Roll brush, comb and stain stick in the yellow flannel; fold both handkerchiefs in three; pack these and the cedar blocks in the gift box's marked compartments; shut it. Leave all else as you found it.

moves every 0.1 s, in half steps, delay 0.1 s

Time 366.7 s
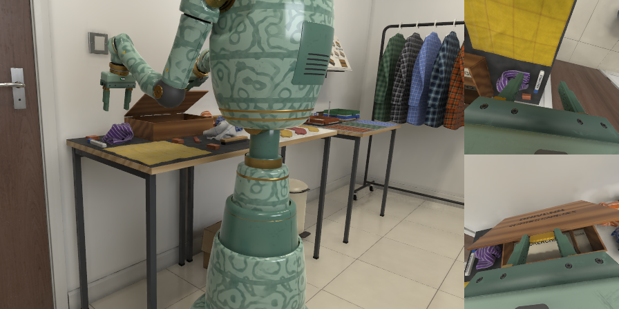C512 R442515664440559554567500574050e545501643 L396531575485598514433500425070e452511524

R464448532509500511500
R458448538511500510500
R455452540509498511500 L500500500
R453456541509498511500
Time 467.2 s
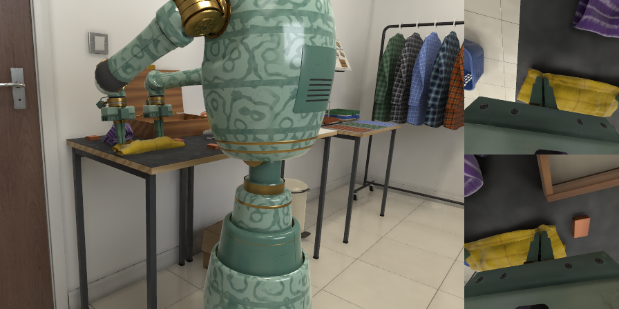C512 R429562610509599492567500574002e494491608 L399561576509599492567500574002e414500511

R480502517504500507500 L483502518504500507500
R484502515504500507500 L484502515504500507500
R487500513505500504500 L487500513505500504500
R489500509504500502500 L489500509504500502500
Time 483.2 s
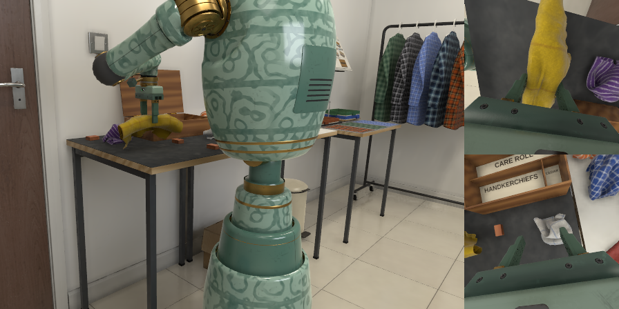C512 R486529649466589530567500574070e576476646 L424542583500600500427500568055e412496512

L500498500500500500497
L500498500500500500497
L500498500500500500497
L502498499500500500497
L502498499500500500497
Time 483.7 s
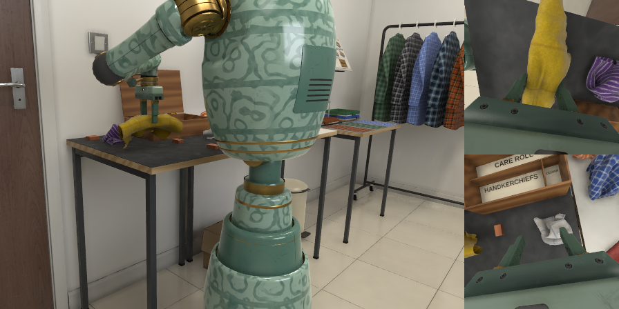C512 R486529649466589530567500574070e576476646 L424542583500600500427500568055e412496512

L500498500500500500497
L500498500500500500497
L500498500500500500497
L501498497500500500497
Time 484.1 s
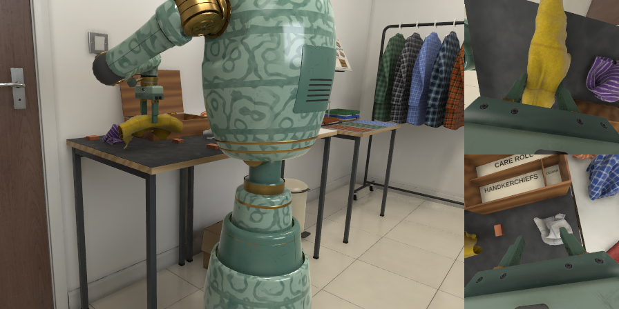C512 R486529649466589530567500574070e576476646 L424542583500600500427500568055e412496512

L501498497500500500497
L500500500500500500497
L500500500500500500497
L502498499500500500497
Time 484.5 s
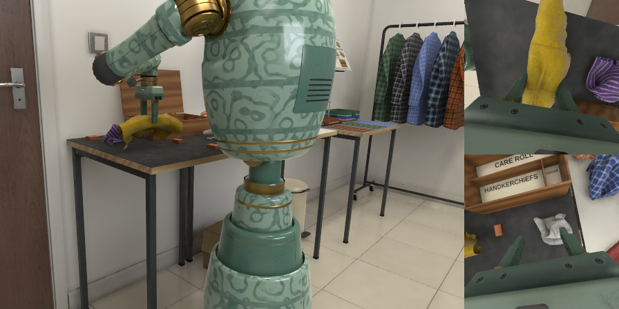C512 R486529649466589530567500574070e576476646 L424542583500600500427500568055e412496512

L502498499500500500497
L500498500500500500497
L500498500500500500497
L500498500500500500497
L502498499501500502497
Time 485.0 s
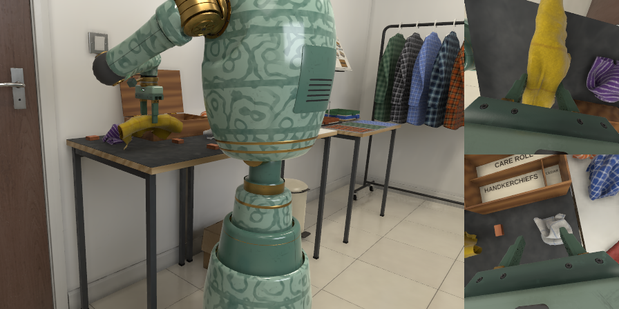C512 R486529649466589530567500574070e576476646 L424542583501600500427501568055e412496512

L501498497501500502497
L501498497500500500497
L500498500500500500497
L500498500500500500497
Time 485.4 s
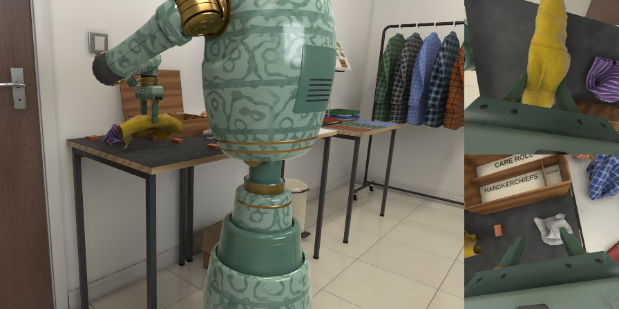C512 R486529649466589530567500574070e576476646 L424542583500600500427500568055e412496512

L500498500500500500497
L500498500500500500497
L502498499500500500497
L502498499500500500497
L500500500500500500497
L500500500500500500497
L502498499500500500497
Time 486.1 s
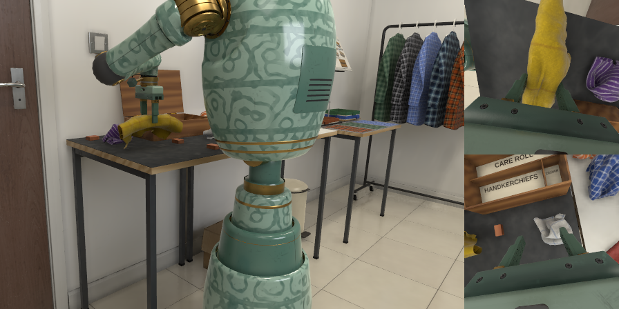C512 R486529649466589530567500574070e576476646 L424542583500600500427500568055e412496512

L501498497500500500497
hold
L500498500502500499497
L505498497499500498497
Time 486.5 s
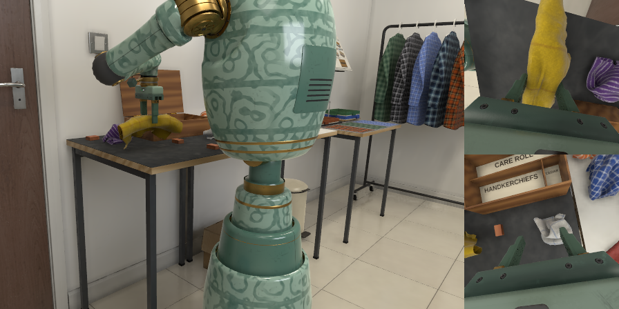C512 R486529649466589530567500574070e576476646 L424542583500600500427500568055e412496512

L513498487493500493497
L523496476487500487497
L533496465484500482500
L539496461481500477497
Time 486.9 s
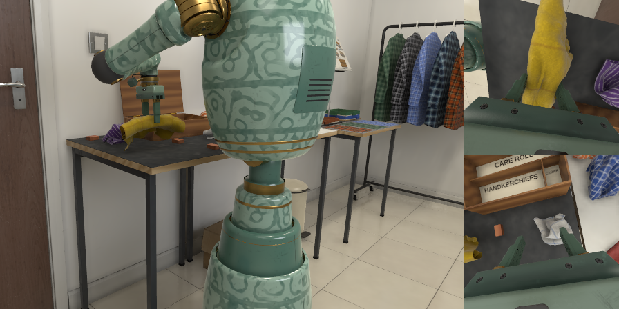C512 R486529649466589530567500574070e576476646 L427542579507600493427510568055e412495512

L539498461478500476497
L539504461478500476500
L541512460478500476497
L535520469480500479497
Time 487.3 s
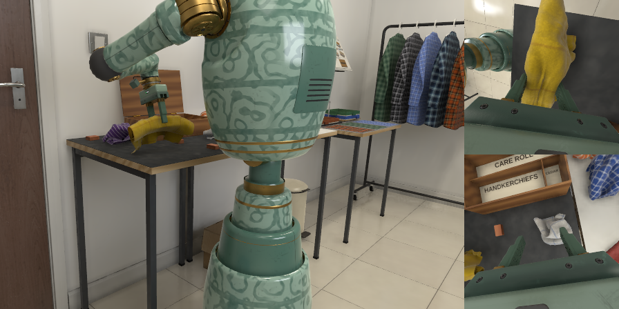C512 R486529649466589530567500574070e576476646 L436542571525594478431533564055e410493512

L515530486485500484497e517522508
L493536504491500489497
L478536521
L473528524500500500497
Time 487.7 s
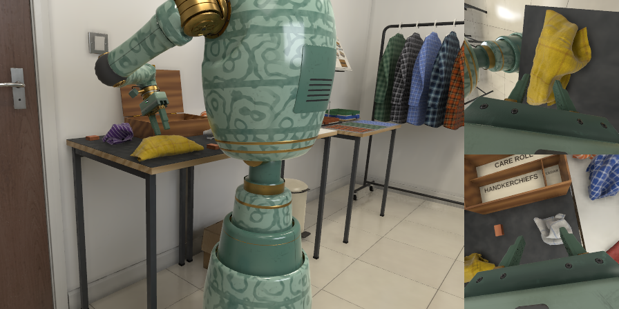C512 R486529649466589531567500574070e576475646 L438549569535588469436547560049e413496514

L484512515501500502500
L496502505501500502497
hold
L500500500500500500497
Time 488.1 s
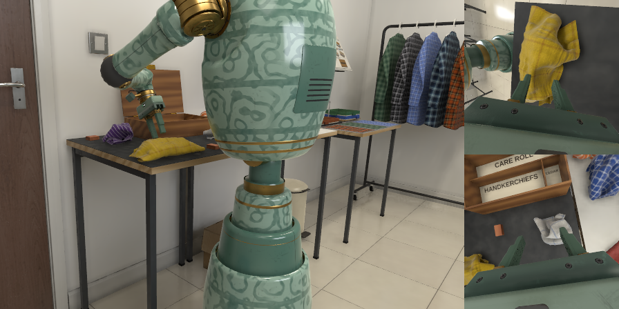C512 R486529649466589530567500574070e576475646 L435552572535588469436547560043e416497517

hold
L500498500500500500497
hold
L502498499500500500497
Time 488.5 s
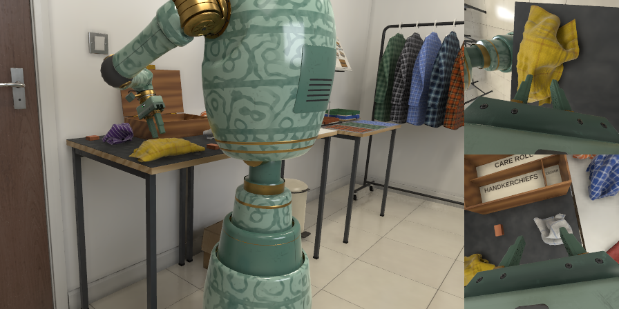C512 R486529649466589530567500574070e576475646 L435552572535588469436547560037e416497517

hold
L499500498500500500497
hold
L502500499500500500497
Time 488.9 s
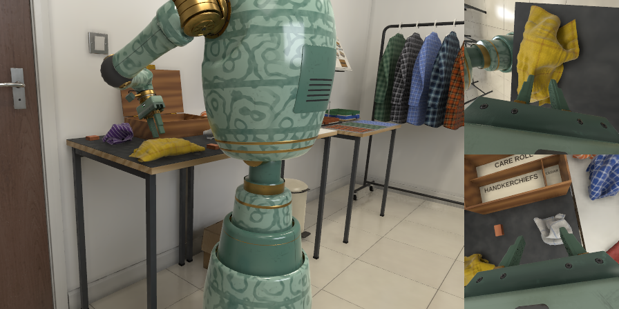C512 R486529649466589530567500574070e576475646 L435552572535588469436547560031e416497517

hold
L502498499500500500497
L500498500
L500498500500500500497
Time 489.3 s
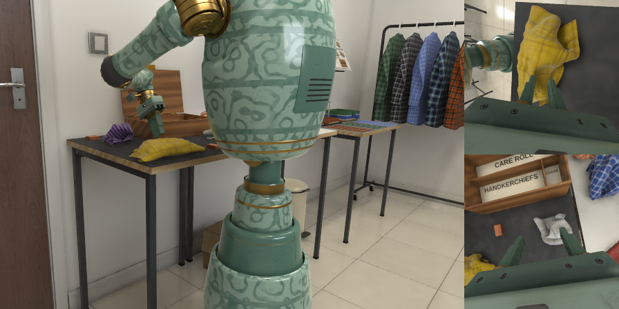C512 R486529649466589530567500574070e576475646 L435552572535588469436547560025e416497517

hold
L500500500500500500497
hold
L502500499501500502497
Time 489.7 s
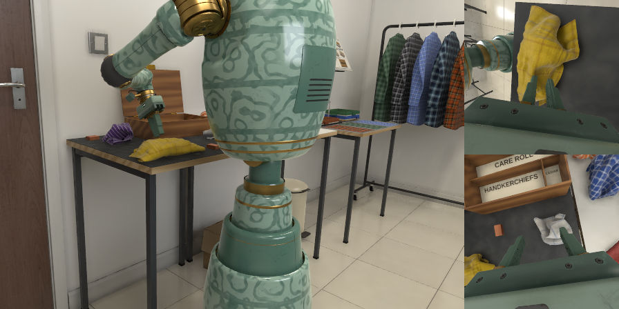C512 R486529649466589530567500574070e576475646 L435552572535588468436547560019e416497518

hold
L499498498500500500497
hold
L500500500500500500497
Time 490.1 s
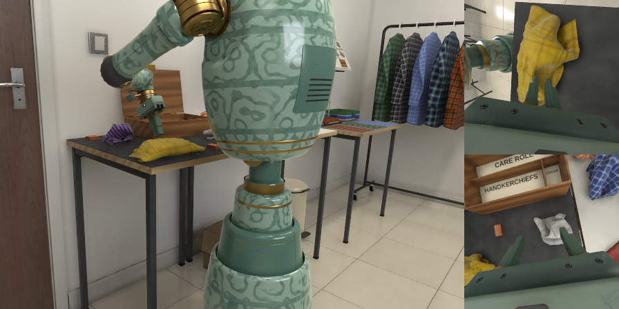C512 R486529649466589530567500574070e576475646 L435552572535588469436547560013e416497517

hold
L502498499500500500497
hold
L499500498500500500540
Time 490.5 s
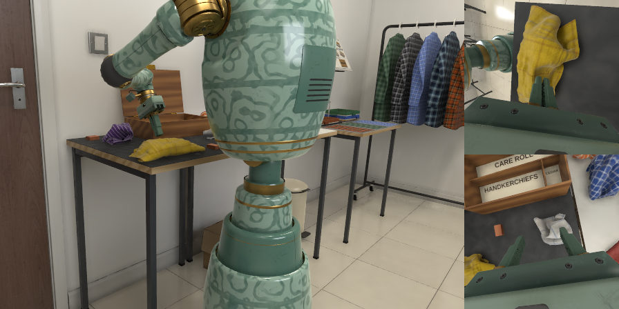C512 R486529649466589530567500574070e576475646 L435552572535588469436547560003e416497517

L502498496504500502540
L507494493507500507540
L512488490510500512540
L519484486515500516540
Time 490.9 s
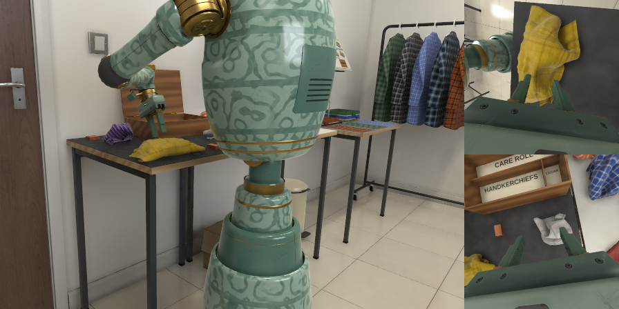C512 R485529649466589530567500574070e576475646 L436551571531591472434542562044e415497515

L520484483517500520540
L520486483517500520522
L520488483519500519500
L522492482520500521500
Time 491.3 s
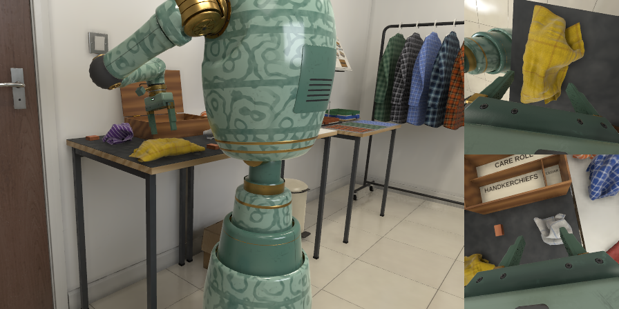C512 R486529649466589530567500574070e576475646 L440548568517597485429523566105e412498508

L522494482516500518500
L516498485512500516500
L511500488510500512500e503512486
L510500489508500509500
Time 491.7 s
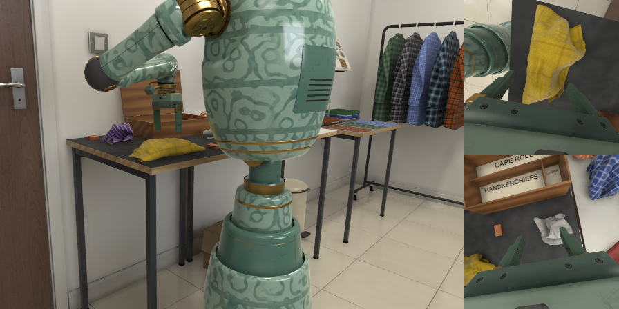C512 R486529649466589530567500574070e576475646 L444547564503600497427504568105e410499502

L506500494505500504500
L503500498
hold
hold
hold
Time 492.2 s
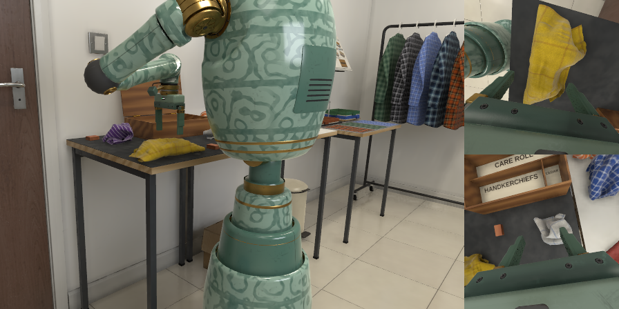C512 R486529649466589530567500574070e576476646 L445547563500600500427500568105e411501500

L500506500
L500518500
L500528500
L501534502
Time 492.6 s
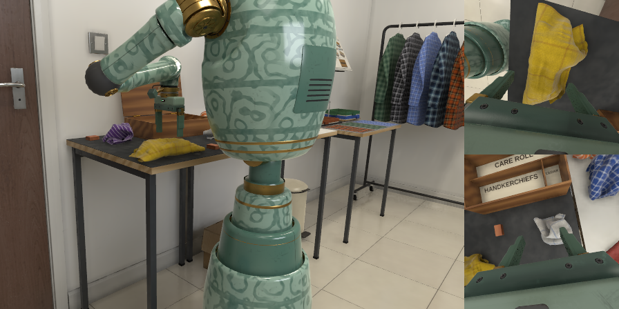C512 R486529649466589530567500574070e576475646 L445550564500600500427500568105e412502500

L499538503
L498540501501500502500
L500538500
L500536500
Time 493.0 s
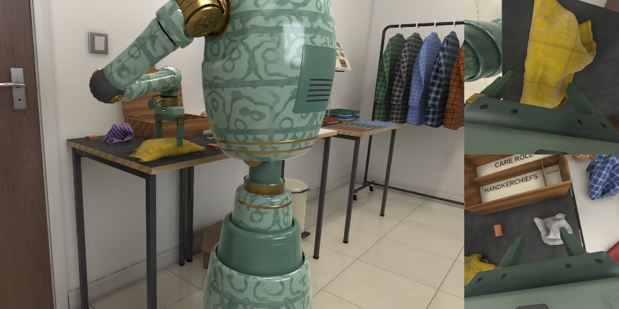C512 R486529649466589530567500574070e576476646 L445559564500600500427500568105e415507498

L500532500
L500528500e516518495
L502522499e514516496
L502514499
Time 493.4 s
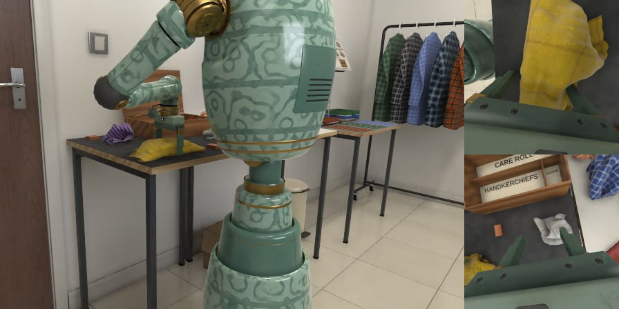C512 R486529649466589530567500574070e576475646 L445566564500600500427500568105e418511497

hold
L500500500
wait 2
L500500500500500500495
hold
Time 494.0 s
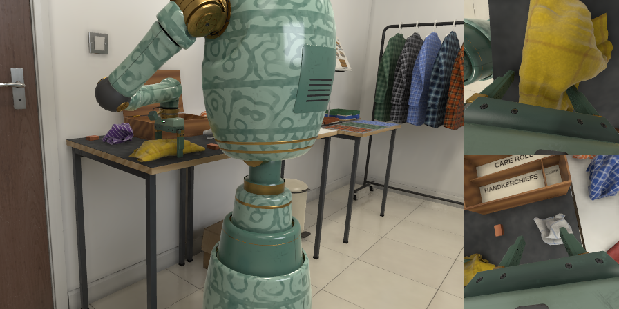C512 R486529649466589530567500574070e576475646 L445567564500600500427500568105e419512497

L500498500500500500495
hold
L502500499500500500495
hold
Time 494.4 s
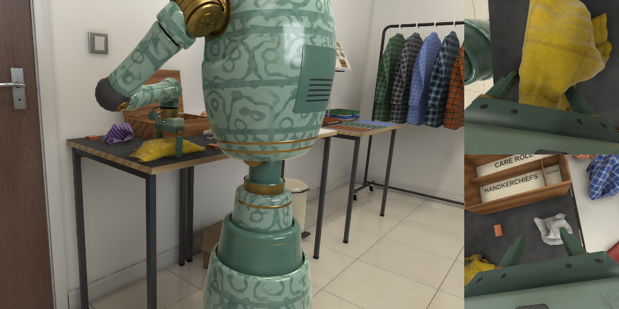C512 R486529649466589530567500574070e576475646 L445567564500600500427500568095e419512497

L500500500500500500495
hold
L500498500500500500495
hold
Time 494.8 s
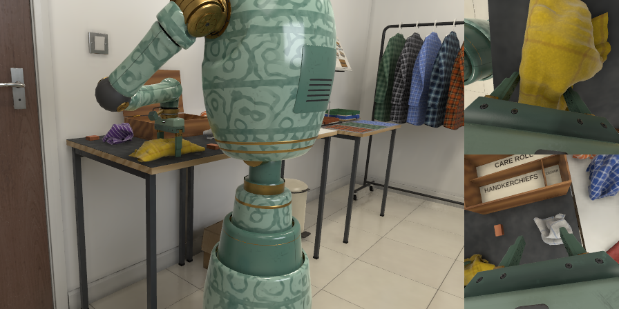C512 R486529649466589530567500574070e576475646 L445567564500600500427500568085e419512497

L501498497500500500495
hold
L500500500500500500495
hold
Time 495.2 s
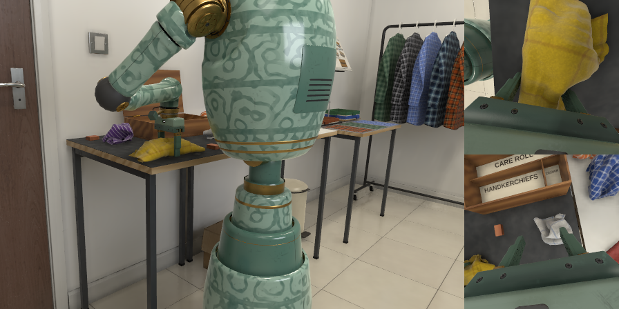C512 R486529649466589530567500574070e576475646 L445567564500600500427500568075e419512497

L500500500500500500495
hold
L502500499500500500495
hold
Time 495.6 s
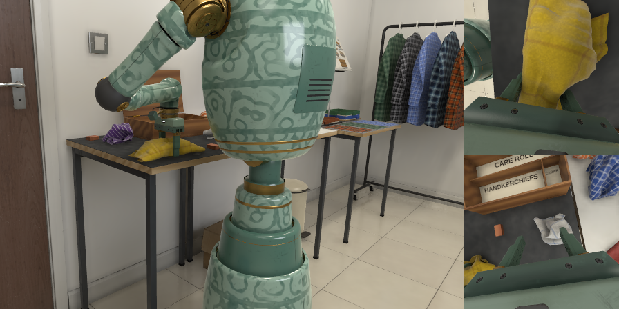C512 R486529649466589530567500574070e576475646 L445567564500600500427500568065e419512497

L500498500500500500495
hold
L499500498500500500495
hold
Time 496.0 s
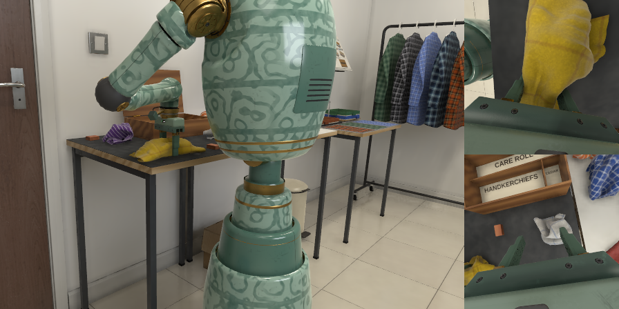C512 R486529649466589530567500574070e576475646 L445567564500600500427500568055e419512497

L502500499500500500495
hold
L500498500500500500495
L500498500
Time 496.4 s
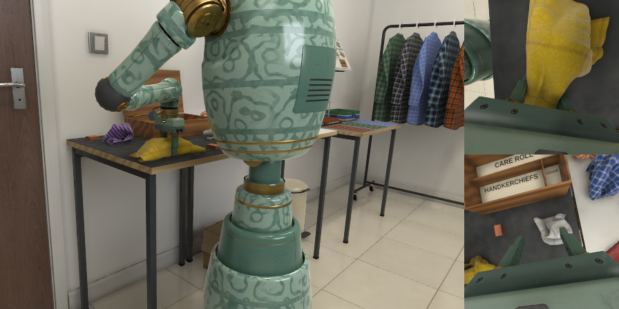C512 R486529649466589530567500574070e576475646 L445567564500600500427500568045e419512497

L500500500500500500495
hold
L502500499500500500495
hold
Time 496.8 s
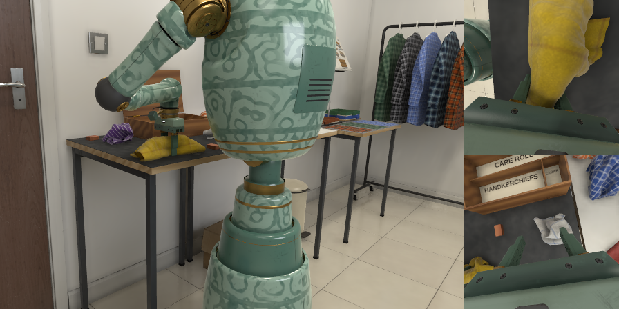C512 R486529649466589530567500574070e576475646 L445567564500600500427500568039e419512497

hold
hold
hold
L501490497499500498500
L503480493496500498500
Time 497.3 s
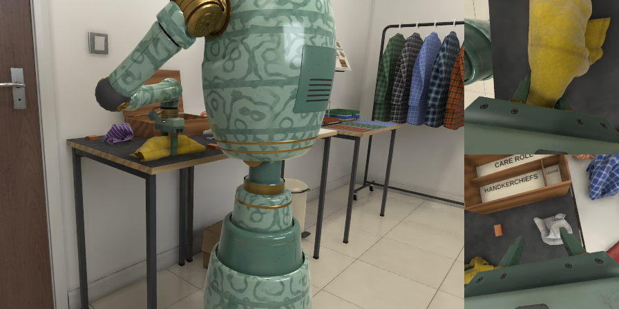C512 R486529649466589530567500574070e576475646 L445567564500600500427500568039e419512497

L510472486494500494500
L519470478492500491500
L527476471490500488500
L532484468487500487500
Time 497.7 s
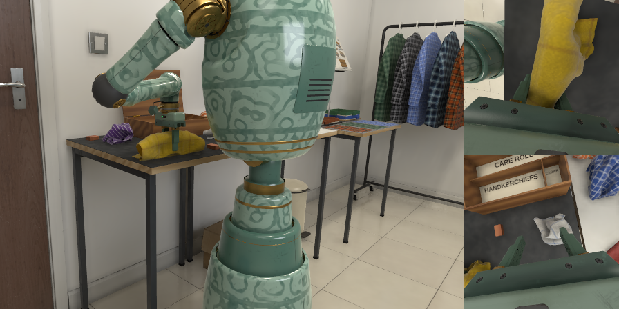C512 R486529649466589530567500574070e576475646 L447562561504600496427506568039e416509497

L535490466486500485500
L536492468487500487500
L536492468487500487500
L536494468490500488505e503504493
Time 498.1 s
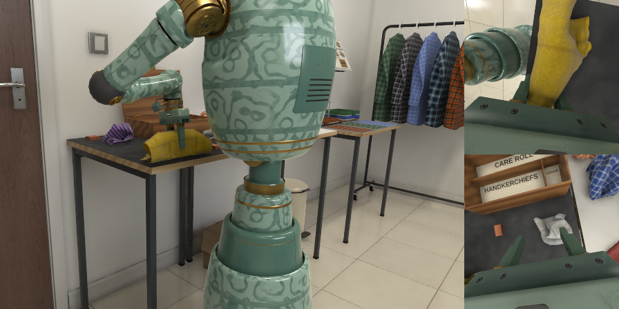C512 R486529649466589530567500574070e576476646 L455559554514598487428519567039e415508497

L536496468491500489500e505508490
L535498466491500489500
L534500467492500491500
L535502469493500493500
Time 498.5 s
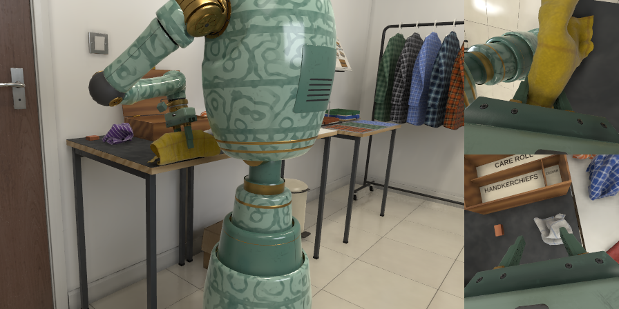C512 R486529649466589530567500574070e576475646 L463559547523595480430530565039e416509495

L536504468493500493500
L535504469492500491500
L529506475493500493505
L524508478
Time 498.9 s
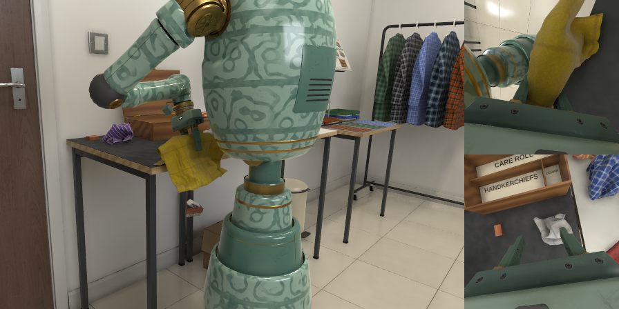C512 R486529649466589530567500574070e576475646 L470560540528593475432538563039e417510493

L515510486499500498500
L507512493
hold
L500502500
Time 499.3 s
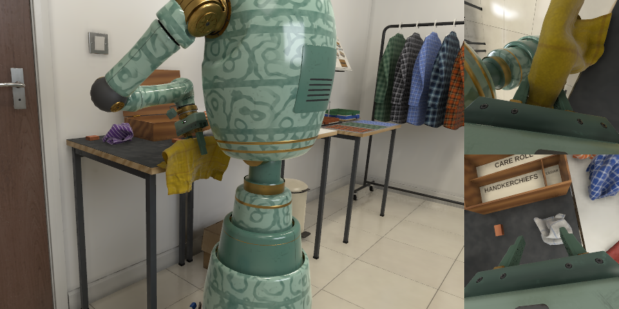C512 R486529649466589530567500574070e576475646 L474562537530591473433540562038e418512491

L500500500
hold
hold
hold
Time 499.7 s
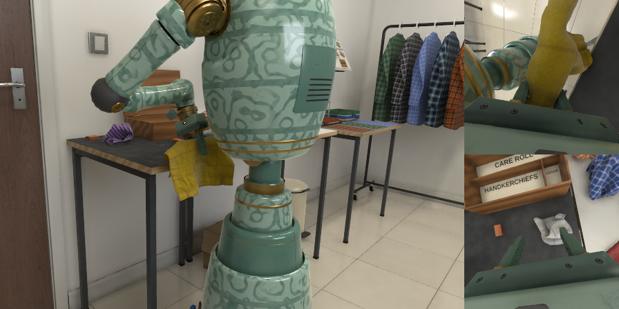C512 R486529649466589530567500574070e576475646 L474562537530591473433540562038e418512491

hold
hold
hold
hold
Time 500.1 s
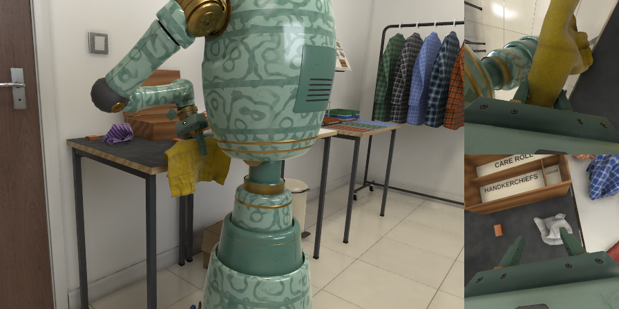C512 R486529649466589530567500574070e576475646 L474562537530591473433540562038e418512491

hold
hold
hold
hold
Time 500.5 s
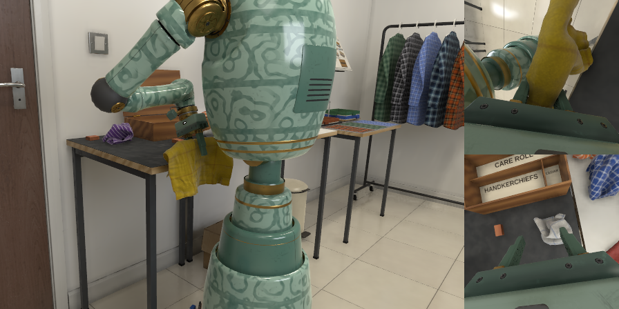C512 R486529649466589530567500574070e576475646 L474562537530591473433540562038e418512491

hold
hold
hold
hold
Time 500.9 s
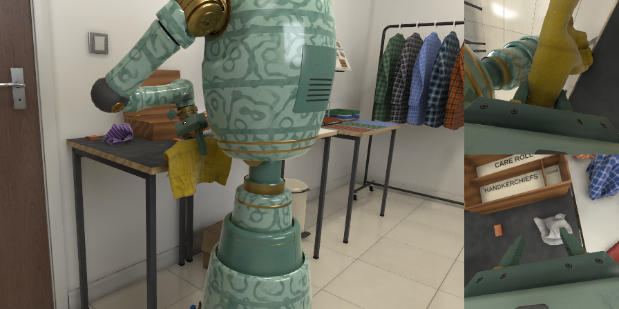C512 R486529649466589530567500574070e576475646 L474562537530591473433540562038e418512491

hold
hold
hold
hold
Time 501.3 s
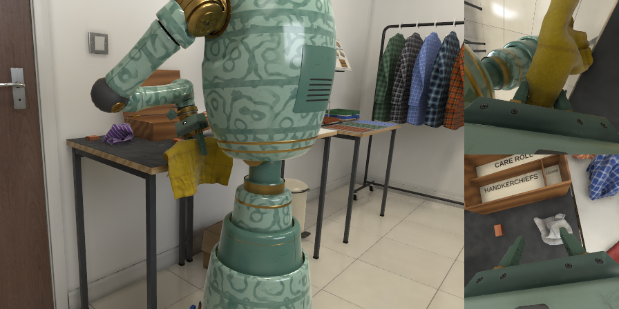C512 R486529649466589530567500574070e576475646 L474562537530591473433540562038e418512491

hold
hold
hold
hold
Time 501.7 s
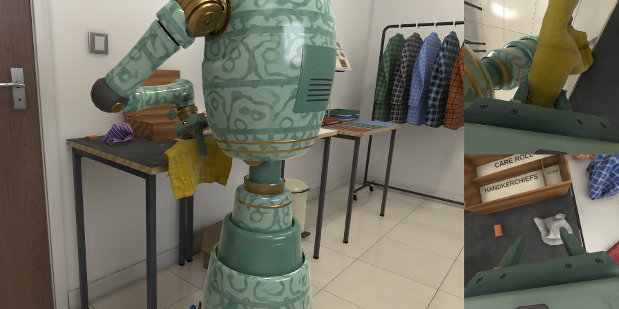C512 R486529649466589530567500574070e576475646 L474562537530591473433540562038e418512491

hold
hold
hold
hold
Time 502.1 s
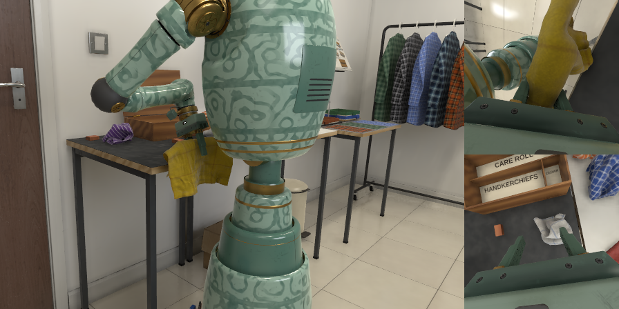C512 R486529649466589530567500574070e576475646 L474562537530591473433540562038e418512491

hold
hold
hold
hold
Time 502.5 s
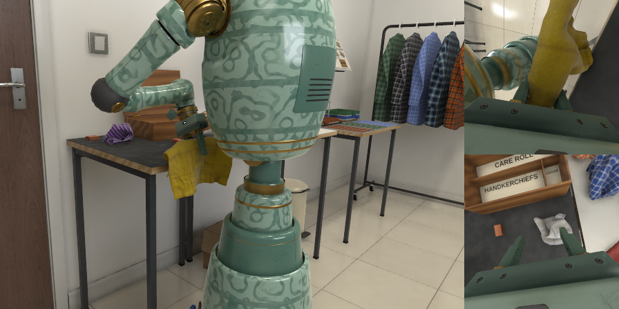C512 R486529649466589530567500574070e576475646 L474562537530591473433540562038e418512491

hold
L500484500e497498502
L498468501501500502500
L495452503502502503500
L491442508503502505500
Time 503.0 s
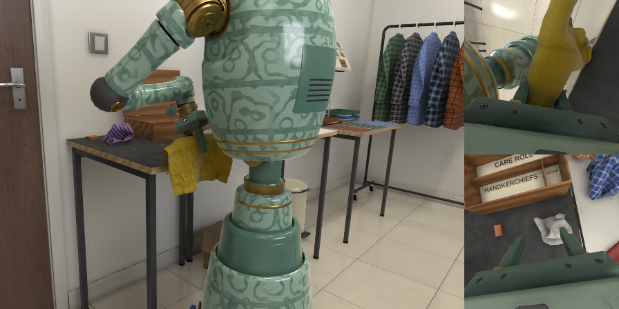C512 R486529649466589530567500574070e576476646 L474559537530592474433540562038e417511492

L478448521507500507500
L464460532509500511500
L456472539509500511500e486476516
L452482544511500510500
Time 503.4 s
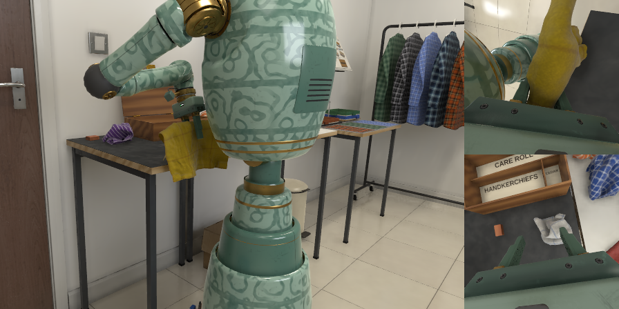C512 R486529649466589531567500574070e576475646 L469548542524595478431532564039e411503497

L449492546512500511500
L447498547510500512500
L449502546510500512500
L449504546509500511505e504504507
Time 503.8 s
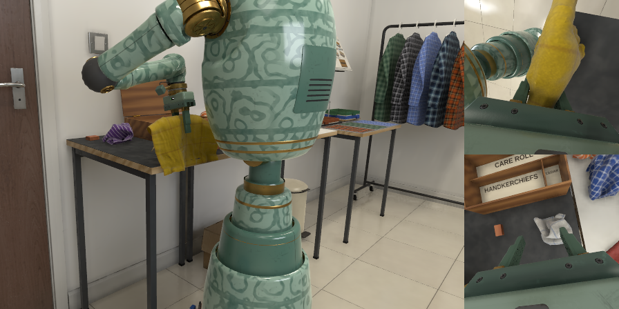C512 R486529649466589530567500574070e576476646 L458546552516598485429522567034e410500499

L449504546509500511500
L449504546511500510500
L449504546511500510500
L449504546509500511500
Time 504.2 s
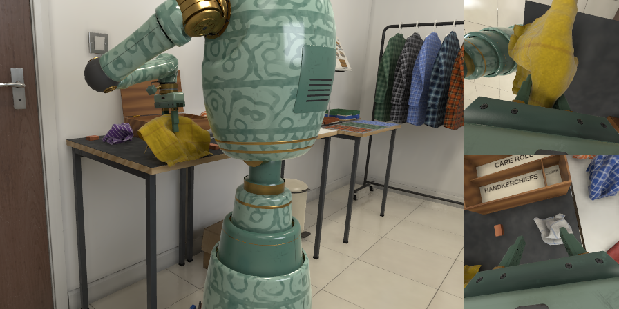C512 R486529649466589530567500574070e576475646 L446547562508599492427511568034e411500501

L451504545509500511500
L449502546511500510500e510510512
L449502546511500510500
L451504545508500509500
